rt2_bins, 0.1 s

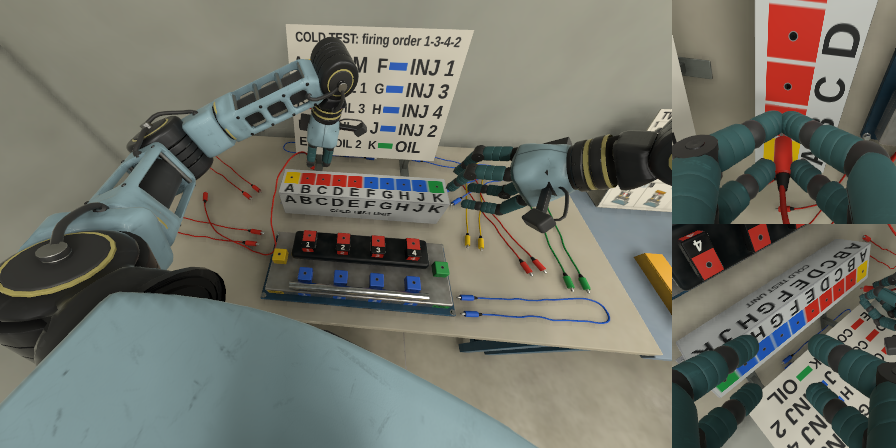R 445 -67 1096, 19 63 -76, -4 77 63, 30, tips 19 -23 131, 19 23 131, -19 23 131, -19 -23 131. L 493 253 995, 1 22 -97, -91 -41 -11, 0, tips 19 4 130, 19 -7 131, -19 -13 131, -19 12 131. Base. Head 25 58. Camera 116 29 1391, 48 22 -85, 42 -91 0

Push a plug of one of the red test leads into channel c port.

0 128 128 128 128 128 128 186 128 128 128 128 128 128 128 128 128 128 128 128 130 124 129 130 134 125 255 128 128 128 128 128 128 128 128 128 128 128 128 128 128 128 128 128
